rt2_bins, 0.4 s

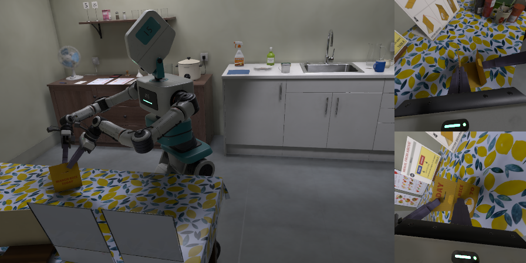R 598 -125 103, 36 68 -64, -5 -68 -74, 0. L 592 -27 132, 66 -18 -73, -20 -98 6, 1. Base. Camera 833 1436 825, -52 -76 -38, -81 59 -6

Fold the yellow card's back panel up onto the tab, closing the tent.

0 134 157 120 128 128 128 254 128 127 128 129 128 127 255 128 128 128
